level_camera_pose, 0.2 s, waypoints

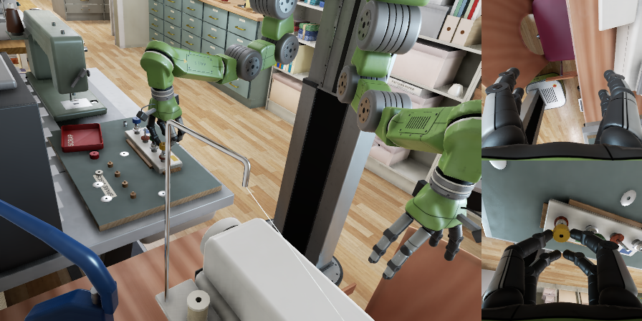R -157 523 928, 8 99 12, -82 0 57, 24, tips 18 -20 147, 18 20 147, -18 9 143, -18 -9 143. L 366 444 458, 0 100 0, -93 0 -38, 126, tips 18 74 147, 18 -74 147, -18 -74 147, -18 74 147. Base. Camera 625, 6 52 85, 99 -12 0
R461631482508599512418500557024t500500500i500500500m500500500r500500500 L592611364500600500407500462126t500500500i500500500m500500500r500500500 B500500500

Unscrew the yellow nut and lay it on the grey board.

R461630481510599509431500572027t500498500i500502500m500503500r500497500
